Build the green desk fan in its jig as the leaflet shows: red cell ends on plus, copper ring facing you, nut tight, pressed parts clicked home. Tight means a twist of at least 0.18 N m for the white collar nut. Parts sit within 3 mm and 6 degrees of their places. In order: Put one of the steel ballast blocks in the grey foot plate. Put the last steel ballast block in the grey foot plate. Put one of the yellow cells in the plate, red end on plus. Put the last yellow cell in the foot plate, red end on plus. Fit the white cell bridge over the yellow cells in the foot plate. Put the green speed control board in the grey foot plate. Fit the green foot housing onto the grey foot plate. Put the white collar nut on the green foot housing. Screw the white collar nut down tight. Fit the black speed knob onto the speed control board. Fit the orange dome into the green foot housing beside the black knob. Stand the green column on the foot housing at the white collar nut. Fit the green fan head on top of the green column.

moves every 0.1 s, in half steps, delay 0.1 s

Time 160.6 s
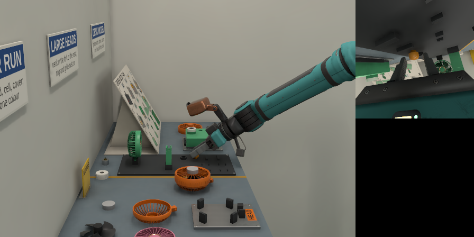C515 R515622590425562523471500404042

R500498498500500500460
R500496498500500500462
hold
hold
R502498500
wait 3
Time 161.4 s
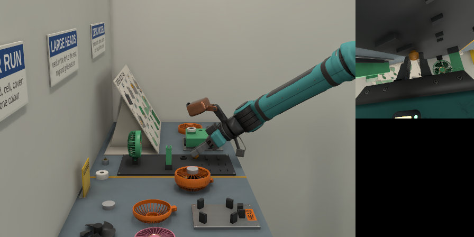C515 R515622590425562523471500404022

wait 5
R503472504
R505446515
R508422543
R513418575500498500500
R517426605
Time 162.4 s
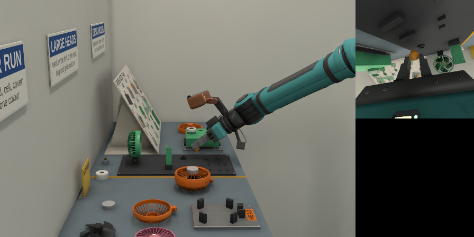C515 R515614593425562523471500404022

R520442624
R523456632
R524470636502498500500
R524482638
R522492638
